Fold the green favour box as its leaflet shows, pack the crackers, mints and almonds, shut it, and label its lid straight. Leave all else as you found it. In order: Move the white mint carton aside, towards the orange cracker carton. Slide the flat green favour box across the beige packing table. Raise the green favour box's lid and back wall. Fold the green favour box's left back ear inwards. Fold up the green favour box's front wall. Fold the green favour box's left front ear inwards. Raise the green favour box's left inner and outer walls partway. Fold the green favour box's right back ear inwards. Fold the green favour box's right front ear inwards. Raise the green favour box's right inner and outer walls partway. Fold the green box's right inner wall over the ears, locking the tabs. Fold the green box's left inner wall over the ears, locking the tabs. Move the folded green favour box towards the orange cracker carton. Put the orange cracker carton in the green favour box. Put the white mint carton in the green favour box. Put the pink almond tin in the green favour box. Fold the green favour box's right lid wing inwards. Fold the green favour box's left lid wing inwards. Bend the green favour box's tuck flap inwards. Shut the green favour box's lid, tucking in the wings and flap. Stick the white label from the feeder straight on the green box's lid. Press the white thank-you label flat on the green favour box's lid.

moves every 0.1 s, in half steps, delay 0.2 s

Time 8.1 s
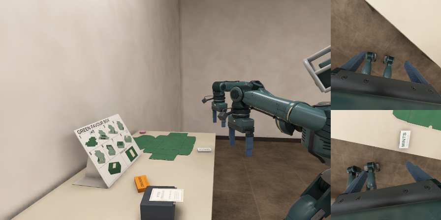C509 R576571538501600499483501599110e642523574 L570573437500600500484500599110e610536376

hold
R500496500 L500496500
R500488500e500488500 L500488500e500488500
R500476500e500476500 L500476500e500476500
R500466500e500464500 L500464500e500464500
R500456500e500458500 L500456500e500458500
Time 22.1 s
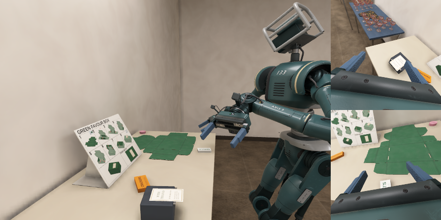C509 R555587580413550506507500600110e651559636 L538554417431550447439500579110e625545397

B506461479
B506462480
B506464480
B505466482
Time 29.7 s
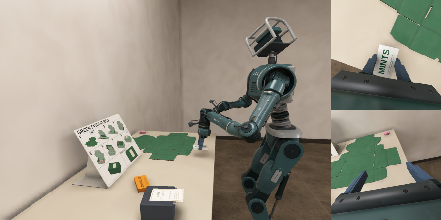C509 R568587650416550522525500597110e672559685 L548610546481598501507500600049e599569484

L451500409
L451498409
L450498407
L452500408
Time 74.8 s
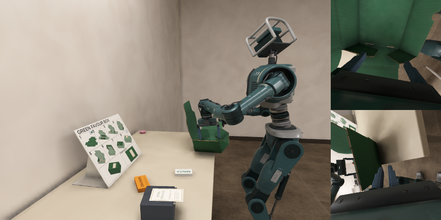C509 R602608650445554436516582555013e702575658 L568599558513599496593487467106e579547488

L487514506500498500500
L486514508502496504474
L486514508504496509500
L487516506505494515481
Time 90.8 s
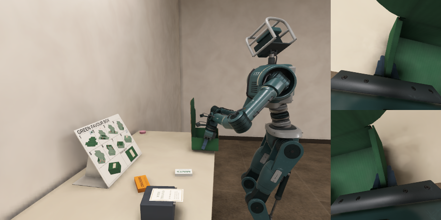C509 R570616623467594508525500597009e652582650 L555616563467594509525500597009e585556485

R453488510 L454488513
R453488510502500501500 L455488514500500500500
R456490510 L459488512
R464492508 L465490511
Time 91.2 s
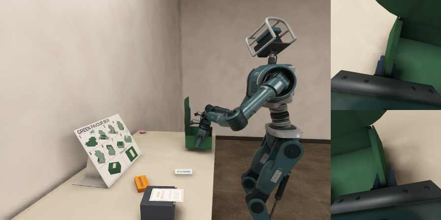C509 R560613626467594508525500597009e644579649 L545613566467594509525500597009e582554489

R478494505 L479494508500500500500
hold
hold
hold
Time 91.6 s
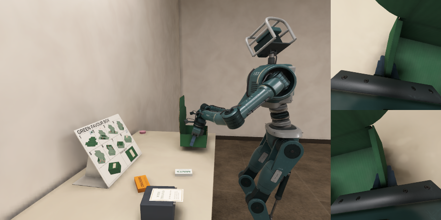C509 R554612627467594508525500597009e640578648 L539611567467594508525500597009e581553492

R501502498500500500500
B501503500
B504508500
B508514500
B511519500
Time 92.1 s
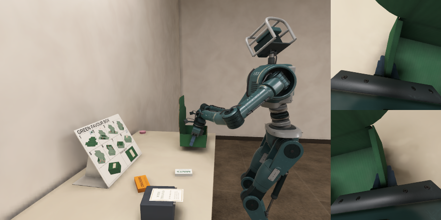C509 R554612627467594508525500597009e640578648 L538611567467594508525500597009e581553491

B513524500
B515528500
B517532500
B519535500
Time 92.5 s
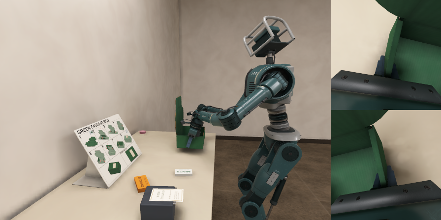C509 R546612618467594508525500597009e632578639 L530611558467594508525500597009e573553483

B520536499
B520537499
B520537500
B519537500
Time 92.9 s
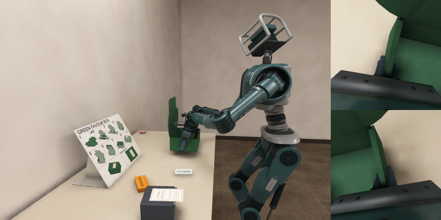C509 R534612606467594509525500597009e620578627 L519611546467594508525500597009e561553470

B518534500
B517531500
B516528500
B513524500
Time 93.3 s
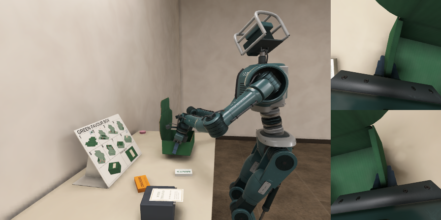C509 R523612593467594509525500597009e609578615 L507611534467594508525500597009e550553458

B510519500
B507514500
B505509500
hold
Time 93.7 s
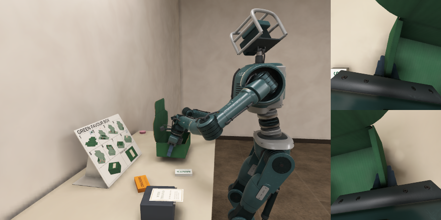C509 R517612587467594509525500597009e603578609 L501611527467594508525500597009e544553452

hold
hold
hold
hold
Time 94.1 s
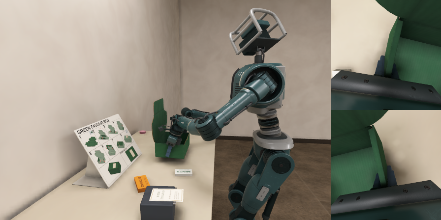C509 R516612586467594509525500597009e602578607 L500611526467594508525500597009e542553450

R500514500 L500514500
R501526498 L500526500
R501528498 L500528500
R501522498 L498522499
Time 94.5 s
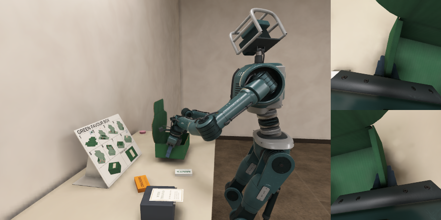C509 R516615586467594509525500597009e602578607 L500614526467594509525500597009e543554450

R503516499 L500516500
R501512498 L500512500
R500510500 L500510500
R500510500500500500515 L500510500500500500515
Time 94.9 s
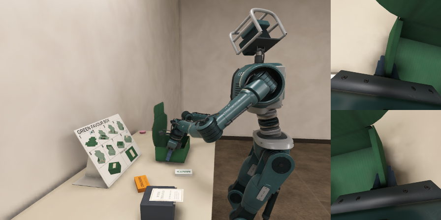C509 R516619585467594509525500597009e603579606 L500618526467594509525500597009e544555451

R500506500 L500508500
hold
hold
hold
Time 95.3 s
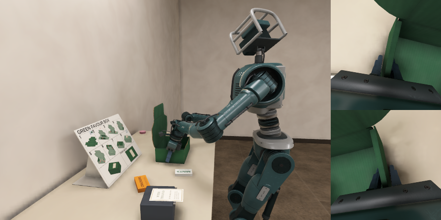C509 R516620585467594508525500597024e603579606 L500619526467594509525500597024e544556451

hold
R501466503 L498464499
R501428503 L498424499
R499400502 L497394501
R504402500500500500497 L500400496499500502506e480458487
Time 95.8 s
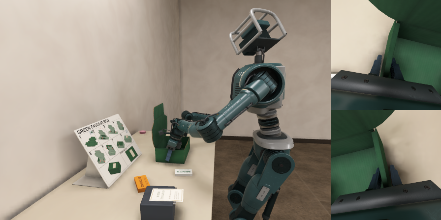C509 R516612585467594508525500597024e602578606 L500611526467594509525500597024e543553450

R519412507 L488416478500510500500
R541428514499500497497 L476442459500520500514
R568456520499502494500 L468474442500530500500
R588482525498502492496 L463496431500534500509
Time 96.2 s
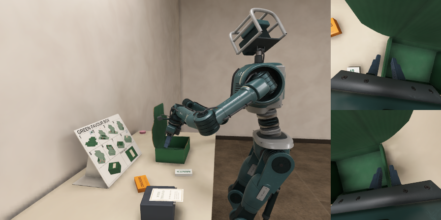C509 R520594587467594508525500597018e599576609 L498594522468594511532500595038e540545444

R599498530498500492500 L459510427500536500500
R598500532498500492496e571502552 L459512427500536500509
R597500531498500492500e568480576 L459514427500538500500
R587498527498500492500e561464584 L461512428500538500509
